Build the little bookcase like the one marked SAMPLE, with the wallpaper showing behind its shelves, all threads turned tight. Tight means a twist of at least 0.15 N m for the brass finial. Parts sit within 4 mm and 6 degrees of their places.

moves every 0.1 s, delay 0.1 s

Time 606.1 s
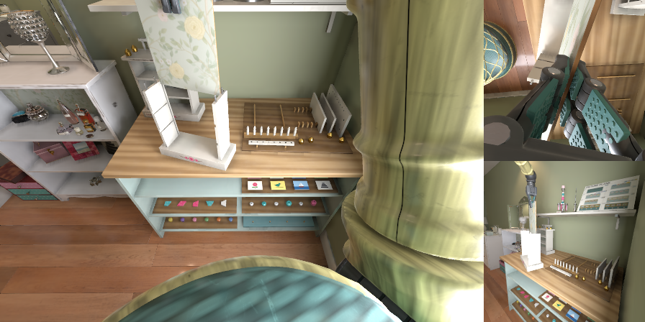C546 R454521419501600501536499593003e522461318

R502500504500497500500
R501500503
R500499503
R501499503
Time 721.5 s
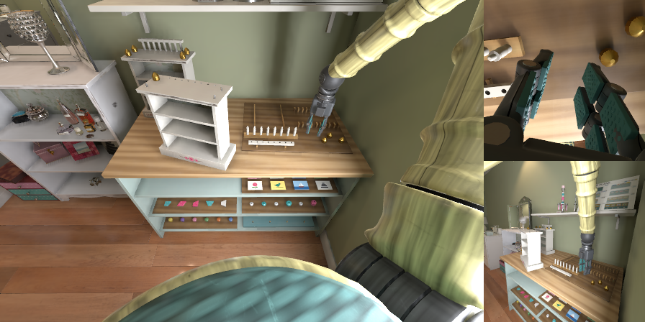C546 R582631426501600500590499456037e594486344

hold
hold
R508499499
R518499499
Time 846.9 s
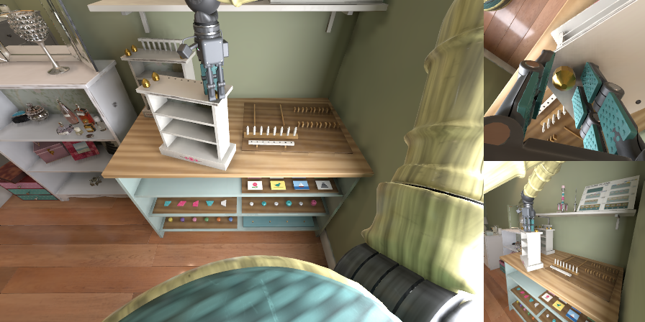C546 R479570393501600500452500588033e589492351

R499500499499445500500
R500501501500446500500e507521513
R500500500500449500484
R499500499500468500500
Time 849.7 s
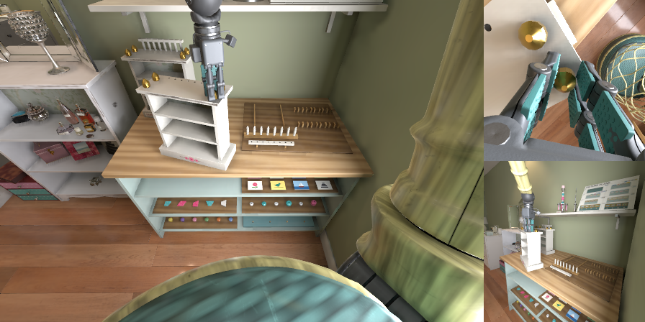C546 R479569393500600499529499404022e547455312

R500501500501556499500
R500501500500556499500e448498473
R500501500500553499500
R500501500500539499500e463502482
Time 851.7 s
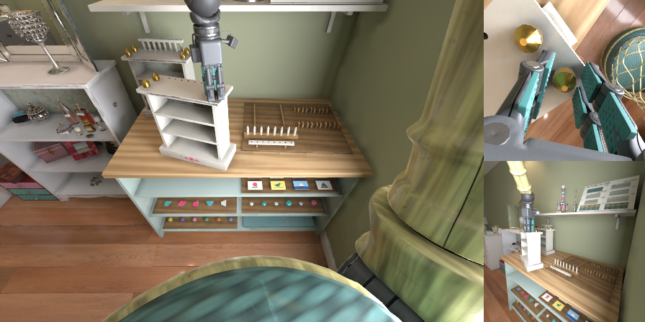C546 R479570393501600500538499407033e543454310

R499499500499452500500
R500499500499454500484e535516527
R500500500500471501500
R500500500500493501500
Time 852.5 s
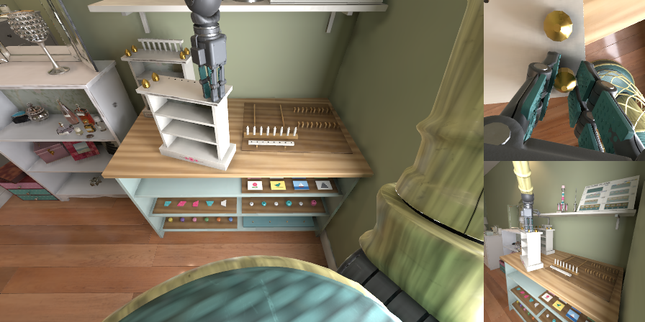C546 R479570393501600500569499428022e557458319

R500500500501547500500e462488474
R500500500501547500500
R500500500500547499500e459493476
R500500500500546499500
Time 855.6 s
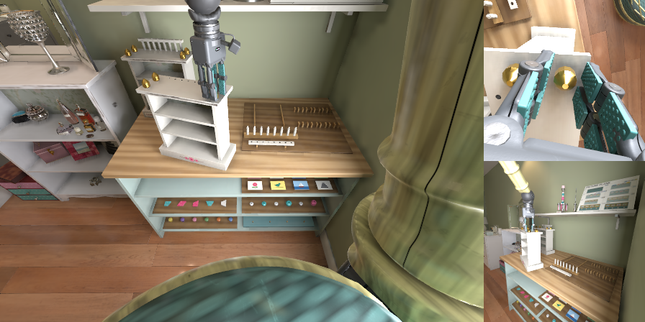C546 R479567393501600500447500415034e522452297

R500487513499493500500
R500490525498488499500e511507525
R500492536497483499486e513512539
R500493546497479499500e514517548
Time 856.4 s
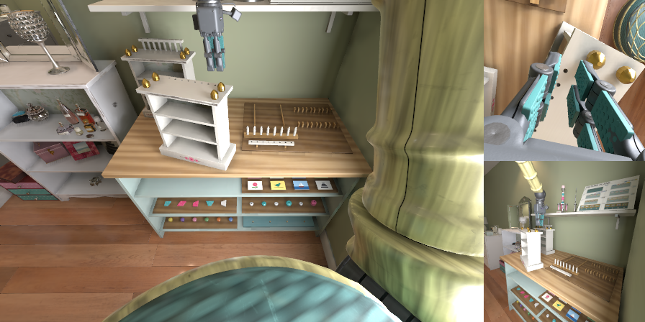C546 R479558420504600493489494401020e531462323

R502513551498475502500e505535548
R503519548498475502500e504536546
R505528542498475502500e505535541
R508537534499475502500e508533535
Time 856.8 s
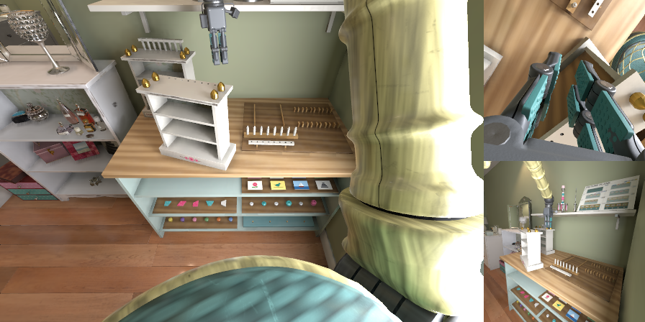C546 R481563442505599490528489404020e533477345

R511544523500474503500
R514548512500474503500
R516549503501474503500
R517548496501475503500e527511511
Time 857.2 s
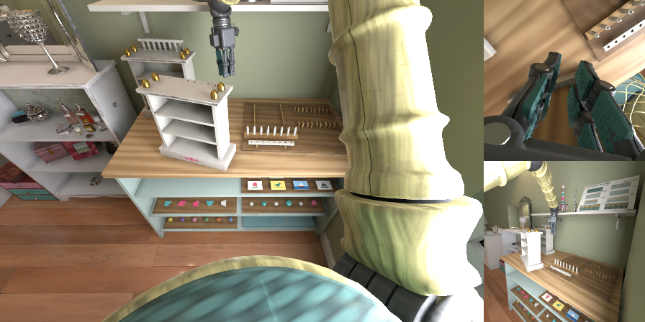C546 R486581454505599490562489422020e538489358

R518546491501475504500e531510509
R520545488502475504500e532508506
R522544486502475503500e533508505
R523542483503475503500e533508504
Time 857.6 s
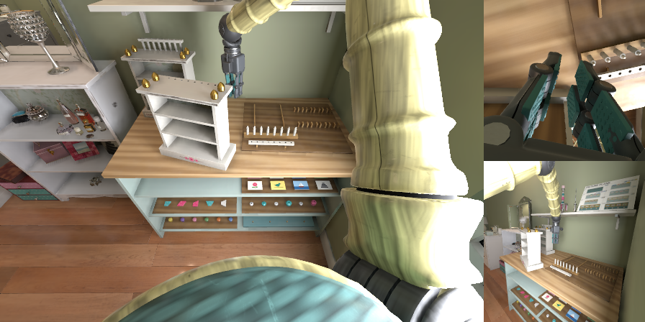C546 R494602451503600494587494451020e550494362

R522539484503476503500e532508503
R521534485502479502500e529509503
R517526488502484501500e523508502
R512518492502489501500
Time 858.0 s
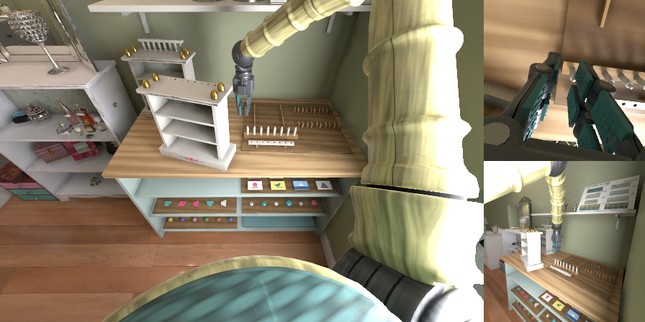C546 R504620444501600498599499484020e564498363

R506509495501493501500
R502503498
R500501499
hold
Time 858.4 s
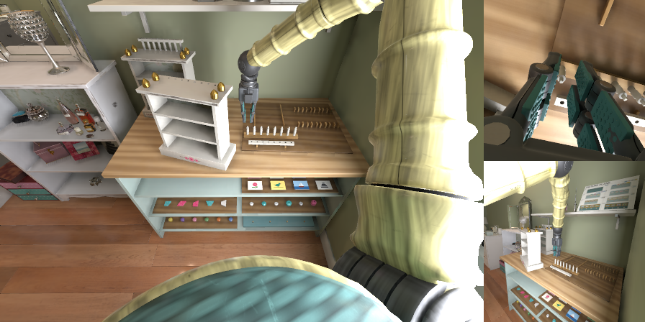C546 R507625442500600500600500496020e569499364

hold
hold
R500508500
R500517500500501499500
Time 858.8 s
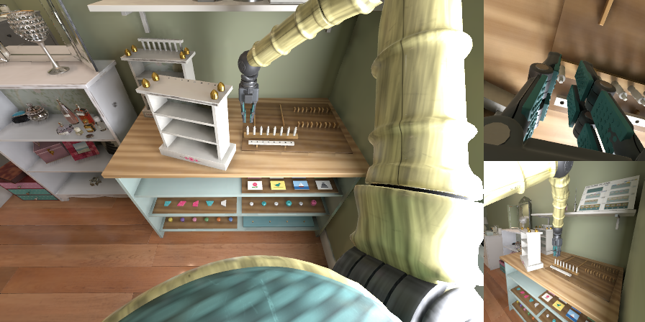C546 R507625442500600500600500496020e569499364

R500519500
R500514500
R500507499
R500502499
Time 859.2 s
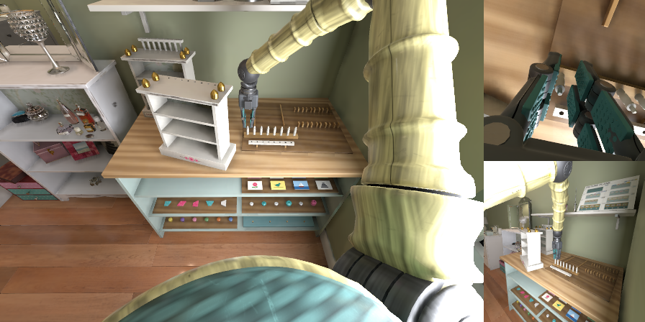C546 R508633442501600500600499495020e567502366

hold
R500499500500500500480
hold
hold
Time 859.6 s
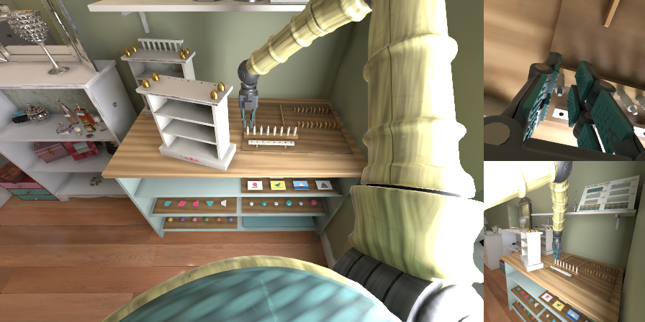C546 R508633442501600500600499495015e566502366

hold
hold
hold
R500488499
R500475499
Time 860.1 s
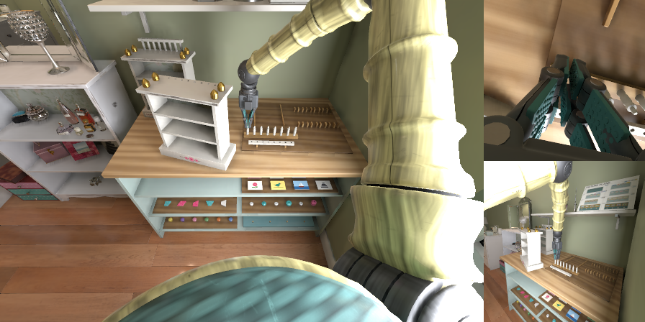C546 R508632442501600500600499495004e567502366

R499467499e509487490
R498466499
R495473499
R489477498500501500500
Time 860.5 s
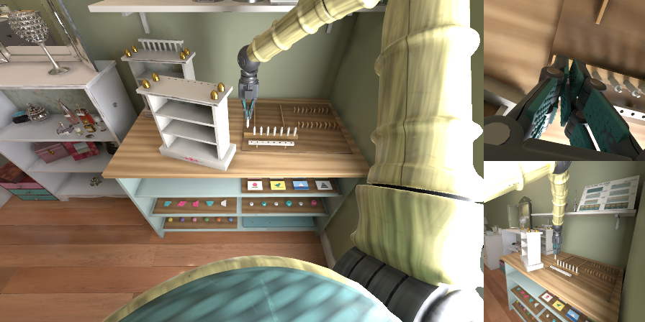C546 R507619442501600500600499495004e569497362

R479473497500503499500
R471466496500504499500e482486491
R466460495501505499500e480485490
R466458496501505499500
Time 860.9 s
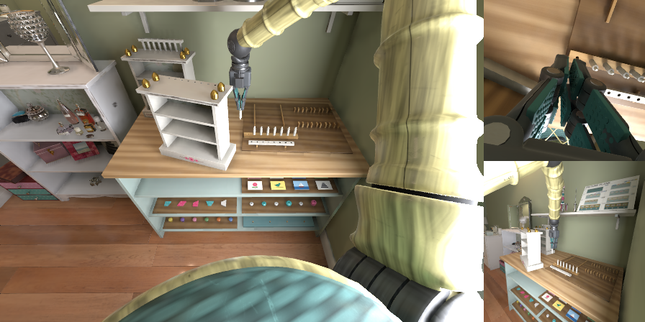C546 R498606440501600500600499490004e564491358

R466457497500505500500
R466456498500505500500
R467456498500505500500
R468456499500505500500e479490492
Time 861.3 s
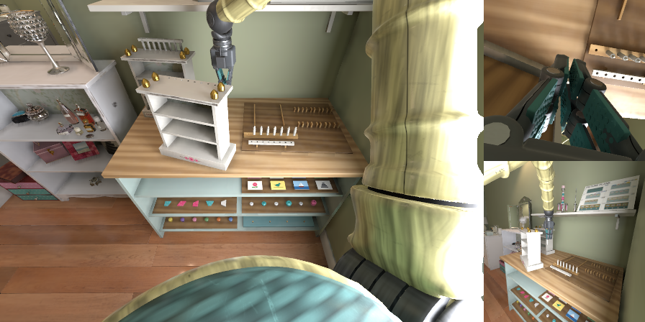C546 R483587439502600501598498483004e554484353

R468456500500505500500e480493493
R467457500500504500500e477494493
R465458499500504500500
R461461498500504501500
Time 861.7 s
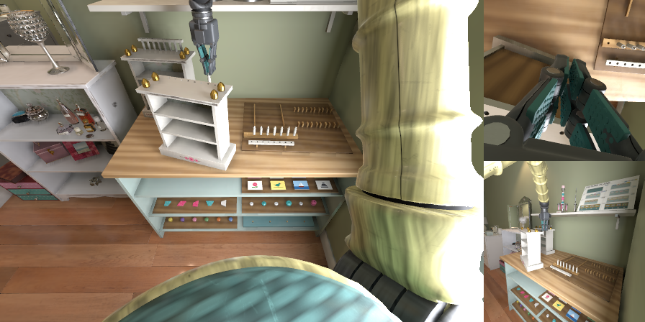C546 R470570439502600501597498476004e544481350

R457467496500504501500
R454474495500504501500
R452484492500503501500e466506500
R453493490500503501500e468508501
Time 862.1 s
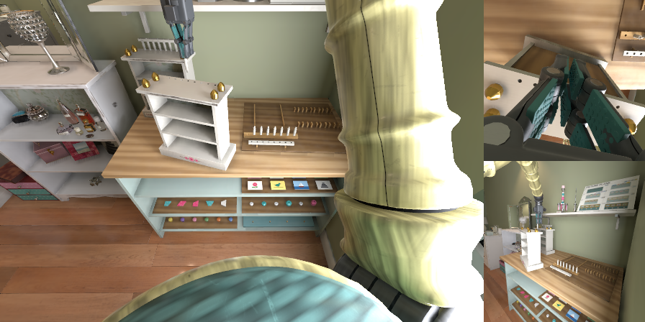C546 R452555438501600500596499470004e529480347

R463500491e474507500
R475504493e483505500
R489503496
hold
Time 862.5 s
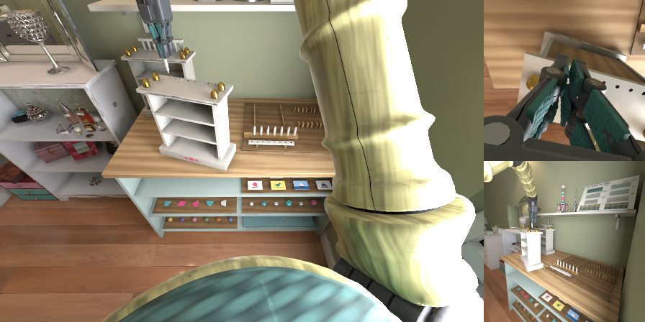C546 R436554434501600500595499468004e518483347

hold
R500500500
R499501500
R500506499
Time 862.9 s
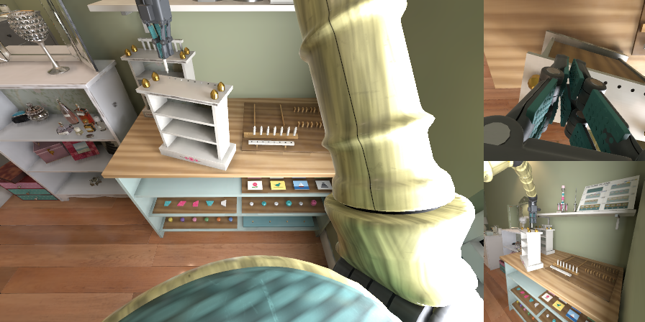C546 R435554434500600500595500468004e518483347

R501510498499500500500
R501511498
R500511499
R500509500
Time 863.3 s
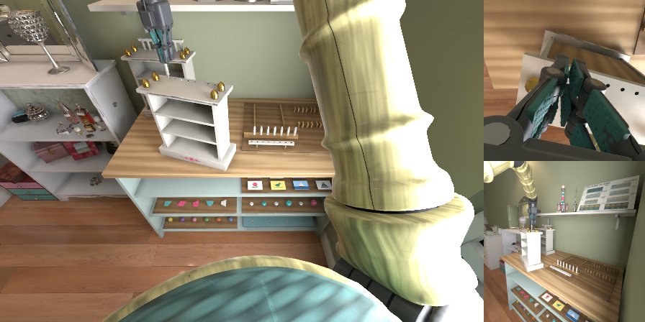C546 R435558433500600499595500468004e518483348

R500507500
R500504500
hold
hold
R500501500500499500510
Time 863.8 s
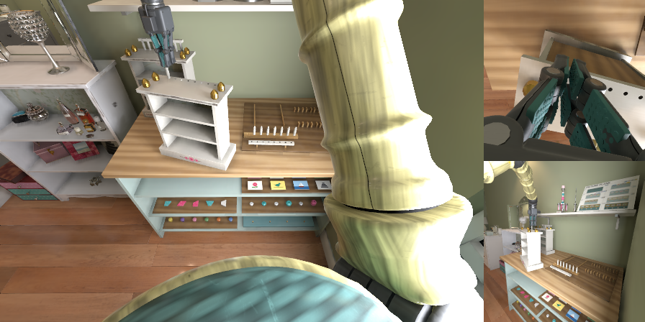C546 R435561434500600499595500468004e518484349

hold
hold
hold
R499494499
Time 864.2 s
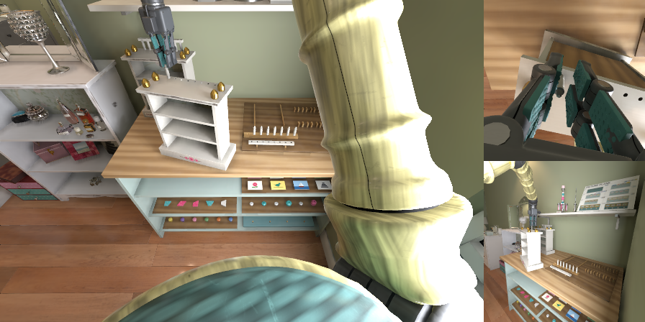C546 R435561434500600499595500469016e518484349

R500486499
R502483500
R506486502501500500500
R517492505501500500504
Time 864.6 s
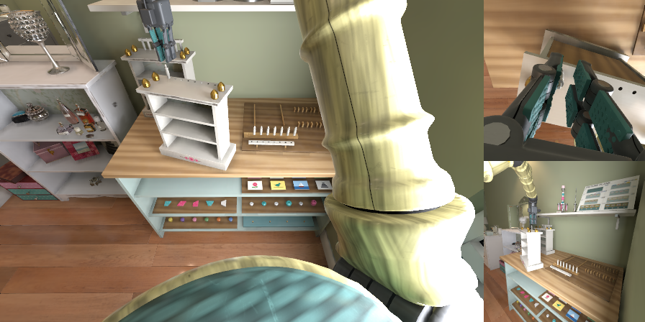C546 R436556434500600500595500469016e518483348

R531497508e523494502
R542503510e531495504
R547512511e535497505
R547521510500499500500e535499505
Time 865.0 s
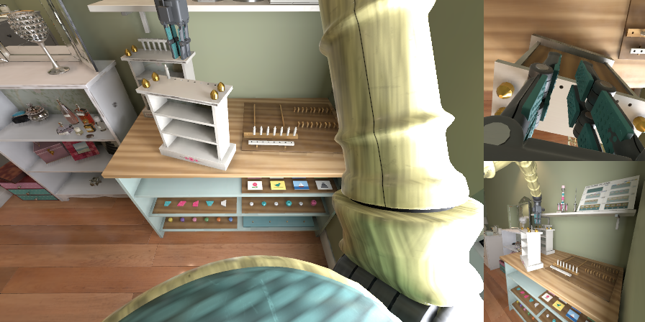C546 R450556437500600500595500469020e527481348

R544529508499497499500e533502506
R540536505500495499500
R536541504500495500500
R534542502500495500500
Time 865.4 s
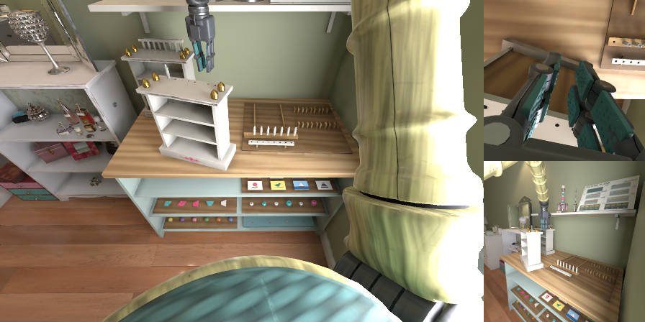C546 R469570440500600500597500474020e542481350

R532543501500495500500e524510510
R531545500500495499500e524512510
R530546500500494500500
R530544499500494500500
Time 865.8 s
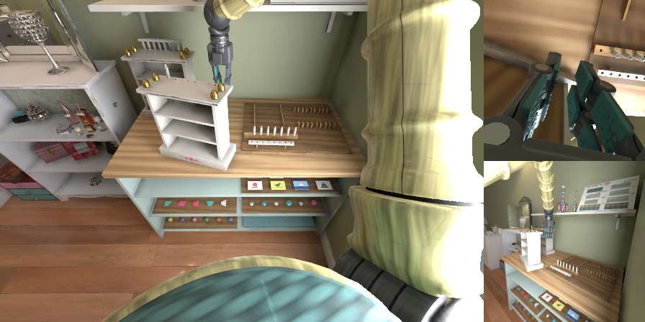C546 R482587441501600500598499480020e553485355

R532543499500495500500
R534542499500495500500e523514509
R536541500500495500500e525515509
R537538501500495500500e524515508
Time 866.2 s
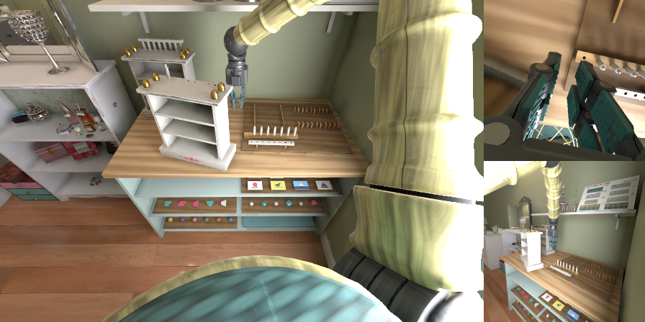C546 R498609441500600500599500490020e562491359

R537535501500495500500e524514506
R533528501e521512505
R525519500e515508503
R515510500e508504501
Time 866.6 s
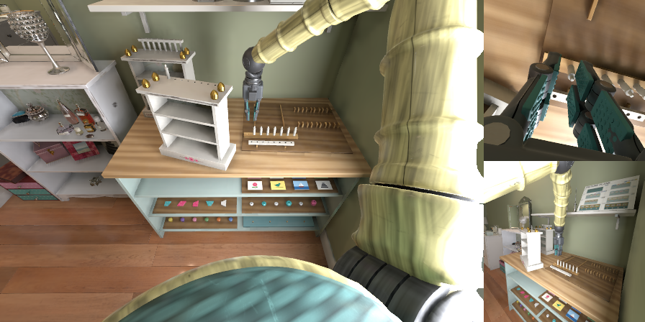C546 R513623441500600499600500495020e572498361

R506504500e503502500
hold
hold
hold
hold
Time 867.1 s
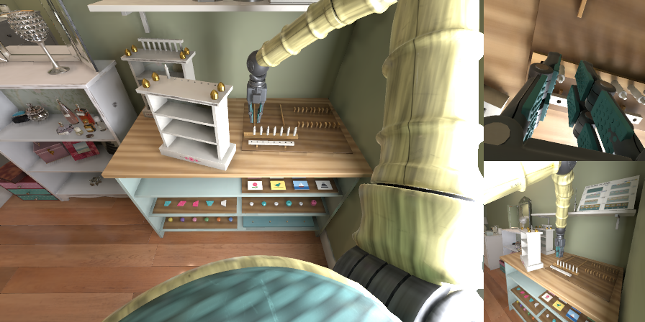C546 R516625441500600500600500495020e575499362

hold
R499499499
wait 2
R500499500
hold
R500501500
R499509500501499499500
R499517500
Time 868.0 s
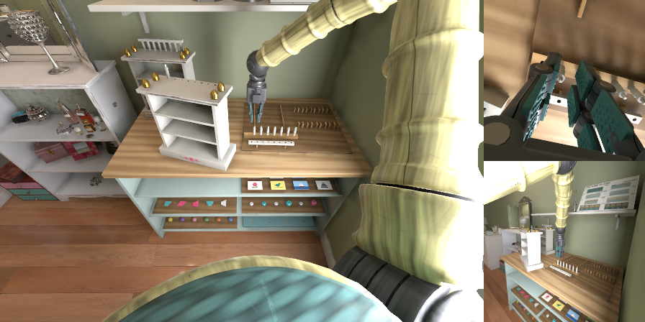C546 R516625441500600500600500495020e574499362

R500518500
R501515500
R500508499
hold
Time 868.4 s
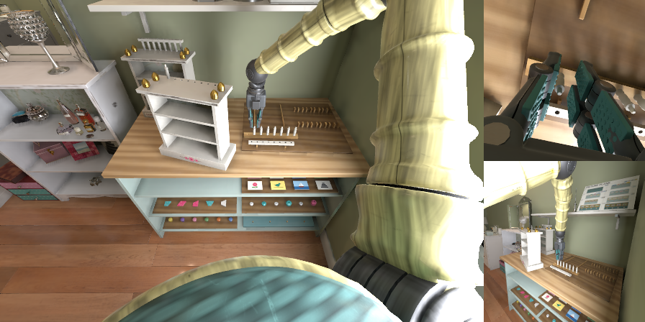C546 R516633441501600500600499496020e572501364

hold
R500499499500500500480
hold
hold
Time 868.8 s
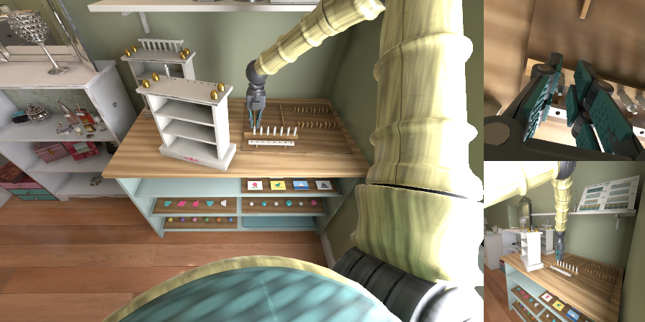C546 R515633441501600500600499496008e572501364

hold
hold
hold
R500487500e507497497
R500475500
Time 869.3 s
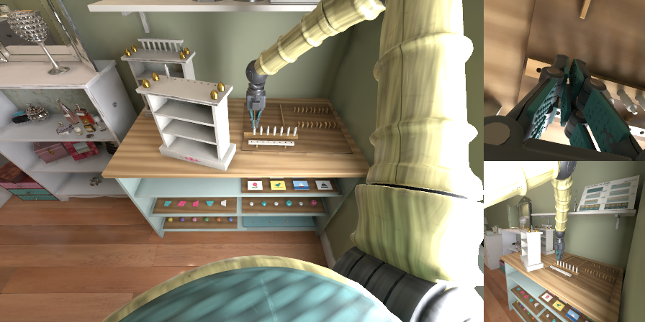C546 R516632441501600500600499496004e572501364

R500467499
R498467499
R493472499499501500500
R488477498
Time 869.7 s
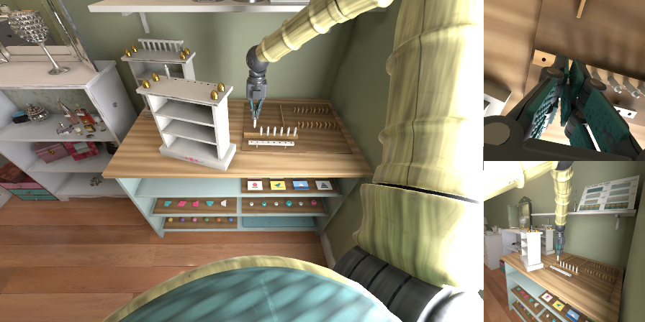C546 R515619441501600500600499496004e575496360

R479475496500502500500e491490494
R469468495500504500500e485487492
R464461495500504500500e479485492
R462459496500504500500e477485491
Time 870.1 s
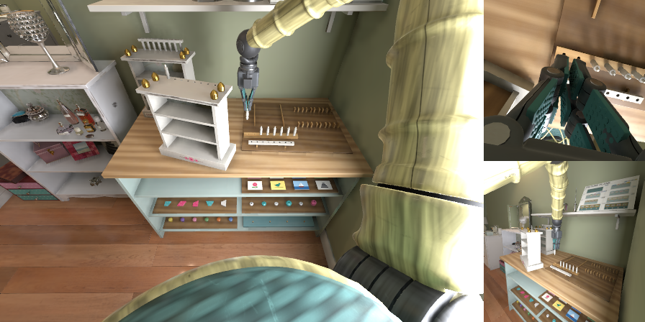C546 R505606440500600500600500491004e570491357

R463459498500504500500e476486492
R464458499500504500500e476487492
R465456501500504500500e477489493
R465456501500504500500
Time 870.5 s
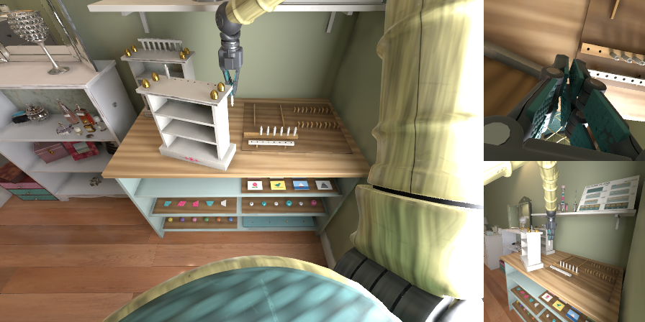C546 R491590439501600500599499486004e560485353

R466457502500505500500
R465458502500505500500
R463459501500504500500
R461461499500504500500e473497496
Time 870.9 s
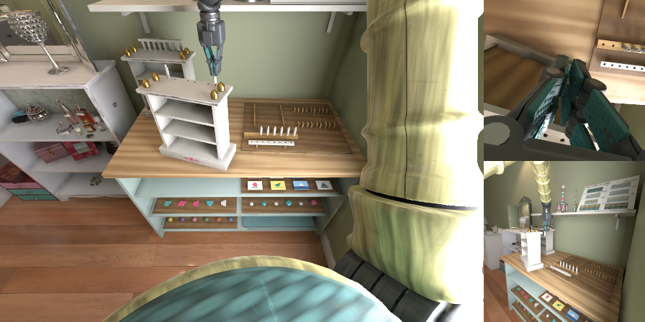C546 R474569440501600500598499478004e548481350

R458466495500504501500
R455473491500504501500
R453482486500504500500
R454490482500504500500
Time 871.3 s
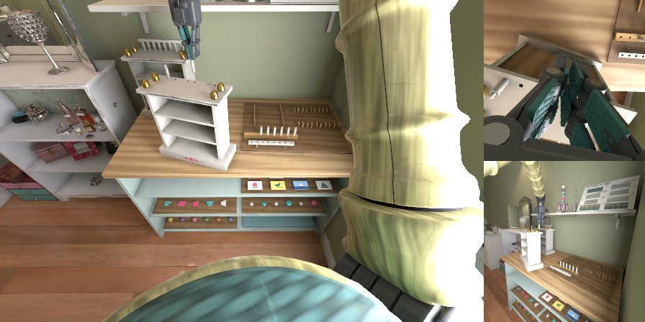C546 R457556438500600500596500473004e535480348

R465497484e478500495
R478501489500502500500e488501497
R490502494
hold
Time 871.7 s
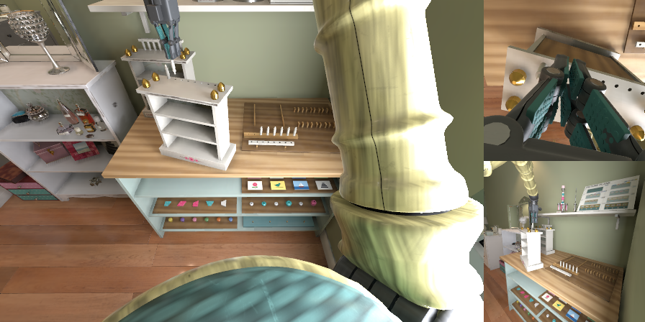C546 R441554432501600500595499469004e524479346

hold
hold
hold
hold
hold
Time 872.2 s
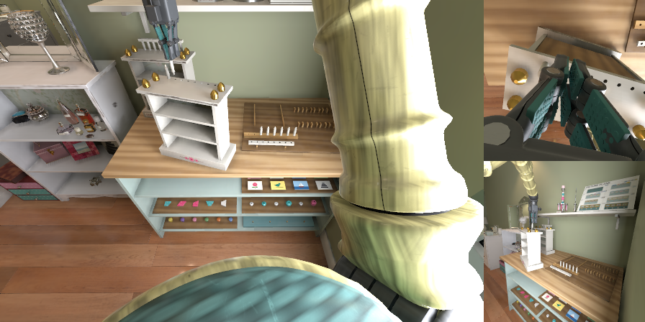C546 R441554431501600500595499469004e524479345

R500500500
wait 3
R500506500501500501500
R500511500
R500512500
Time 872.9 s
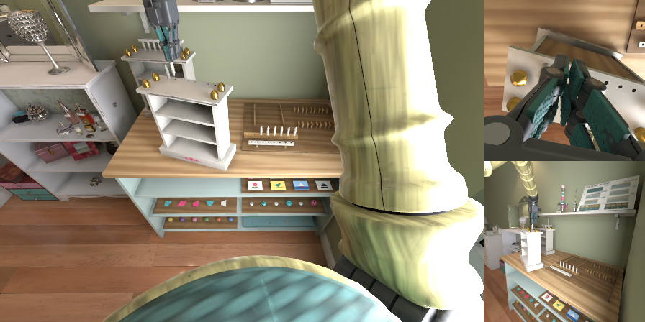C546 R441556432500600500595500469004e524479346

R500509500
R500508499
R500507499
hold
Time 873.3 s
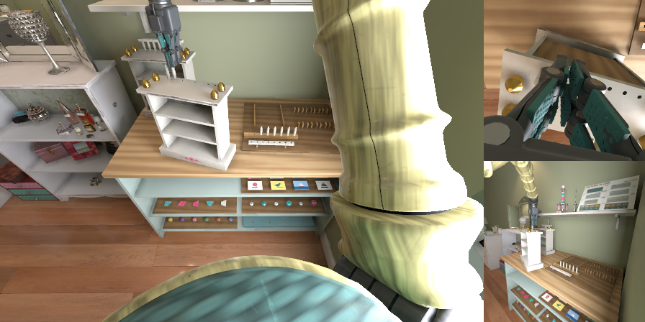C546 R441560431500600500595500469004e524480346

hold
R500500500500500500510
hold
hold
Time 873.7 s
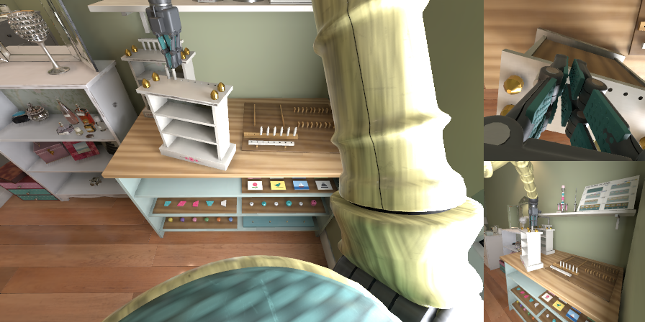C546 R441561431500600500595500469013e524480346

hold
R499498499
R499491499
R500484500
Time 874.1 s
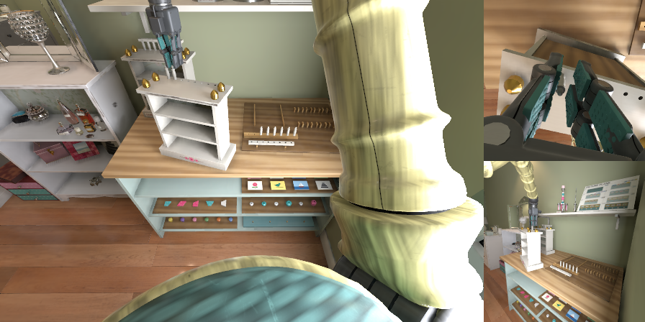C546 R441560431500600500595500469016e524480346

R504485502
R510491504500499499504
R522499509499498499500e516502505
R534505514499498500500e525503508
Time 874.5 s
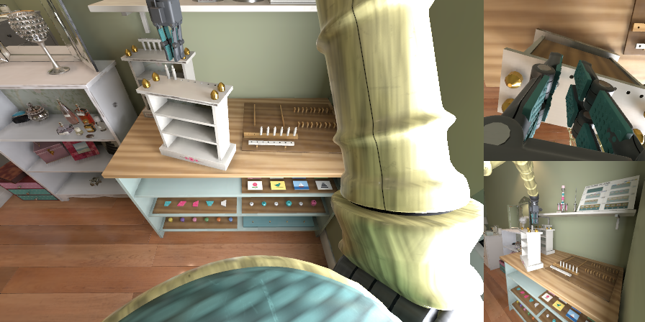C546 R444555433500600500595500470020e525479345

R543513515499498500500e531502508
R546520514500498500500
R545528510500498500500
R543533506500497500500
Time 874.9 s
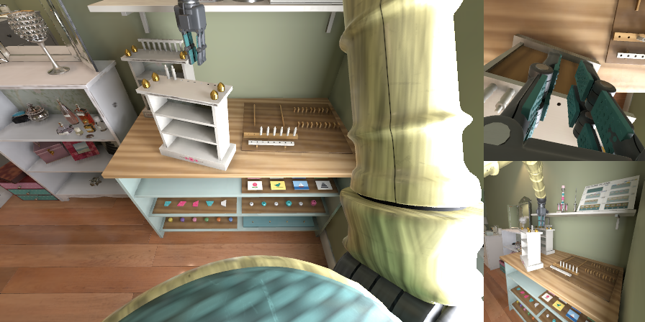C546 R460561438500600499596500472020e537480349

R540537503500496500500e530506506
R537540500500497499500e529508507
R535542498500497499500
R533542497500496500500
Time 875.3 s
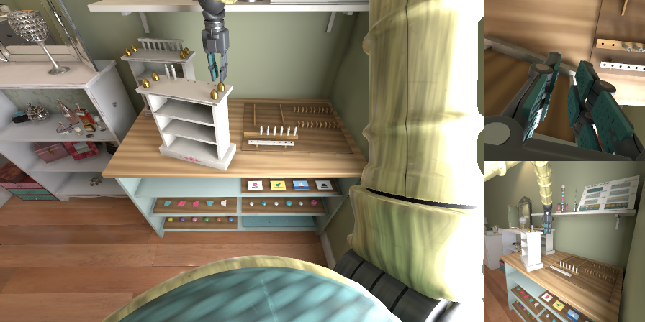C546 R480579440501600499597499477020e551482351

R533543496500496500500
R533543497500496500500
R533543498500496500500e524513509
R535542498500496500500e525515509
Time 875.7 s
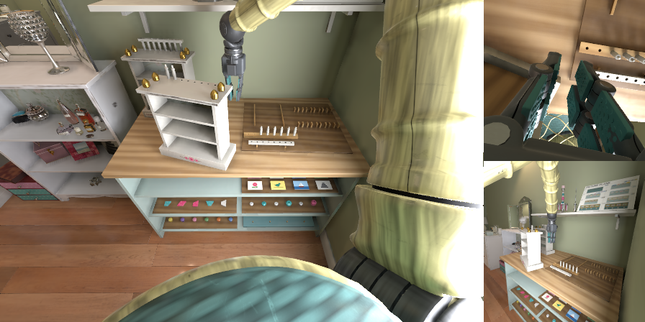C546 R495598439500600499599500483020e561486354

R537540500500495500500e524515508
R538538502501495500500e524515507
R539535504501495500500e525515507
R539530505501495500500e524515506
